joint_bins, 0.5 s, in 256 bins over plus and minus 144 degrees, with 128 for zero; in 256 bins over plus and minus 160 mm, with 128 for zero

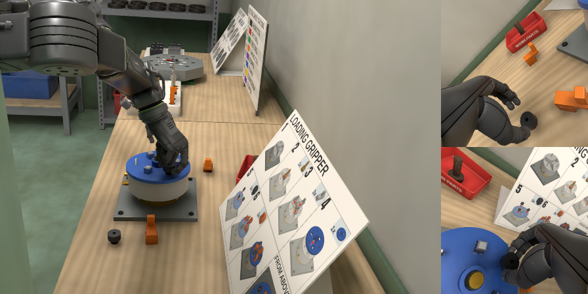R joints 103 16 -120 99 71 -72 115, 519 -42 981, -15 8 -99, 88 -44 -17, 22, tips 11 23 104, 20 57 105, 5 56 105, -8 35 48, -18 35 43. L joints 82 62 -112 118 31 -54 81, 487 241 912, 0 0 -100, -100 0 0, 34, tips 12 -16 104, 19 -62 105, 5 -63 105, -8 -34 55, -18 -33 50. Torso joints 789. Base. Camera 538 -916 1447, 10 90 -43, 99 -7 7

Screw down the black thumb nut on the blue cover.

129 136 126 130 128 151 81 82 124 114 132 129 135 130 127 134 130 128 127 129 128 128 128 128 128 128 128 128 128 128 108 128 128 128 128 128 128 128 128 128 128 128 128 128 128 128 129 128 128 128
